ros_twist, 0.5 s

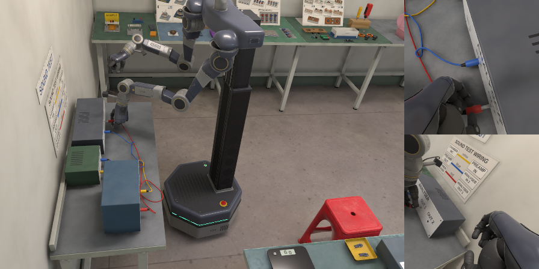R 501 -312 172, 37 23 -90, 77 47 44, 13, tips 17 28 106, 17 67 108, 7 44 74, -10 40 66, -22 39 60. L 556 -57 27, 35 -54 -76, 3 -81 58, 2, tips 17 -34 106, 20 -57 107, 6 -45 63, -10 -43 56, -22 -42 51. Base. Camera 672 1513 1198, -30 -72 -62, -95 31 9

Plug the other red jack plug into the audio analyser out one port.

right_twist: {linear: {x: 0.000, y: 0.000, z: 0.000}, angular: {x: 0.00, y: 0.00, z: 0.00}}
right_gripper: {position: 0.013}
right_thumb: {thumb_x: 0.000, thumb_y: 0.000, thumb_z: 0.000}
right_index: {index_x: 0.000, index_y: 0.000, index_z: 0.000}
right_middle: {middle_x: 0.000, middle_y: 0.000, middle_z: 0.000}
right_ring: {ring_x: 0.000, ring_y: 0.000, ring_z: 0.000}
right_little: {little_x: 0.000, little_y: 0.000, little_z: 0.000}
left_twist: {linear: {x: 0.023, y: -0.004, z: 0.000}, angular: {x: 0.00, y: 0.00, z: 0.00}}
left_gripper: {position: 0.000}
left_thumb: {thumb_x: 0.001, thumb_y: -0.015, thumb_z: -0.010}
left_index: {index_x: 0.003, index_y: 0.014, index_z: -0.009}
left_middle: {middle_x: 0.000, middle_y: 0.000, middle_z: 0.000}
left_ring: {ring_x: 0.000, ring_y: 0.000, ring_z: 0.000}
left_little: {little_x: 0.000, little_y: 0.000, little_z: 0.000}
cmd_vel: {linear: {x: 0.000, y: 0.000}, angular: {z: 0.000}}
